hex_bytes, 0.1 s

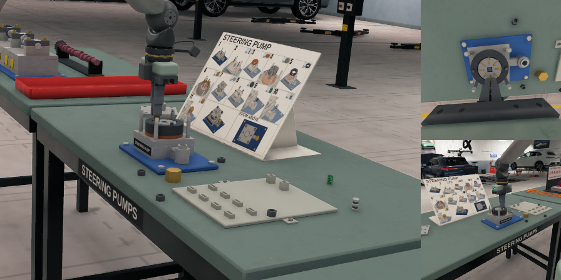R -102 352 1597, 0 100 0, 50 0 -87, 1. Base. Camera 460, 2 25 97, 100 -7 0

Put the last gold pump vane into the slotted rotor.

7FA80581E800800800FEE800800800
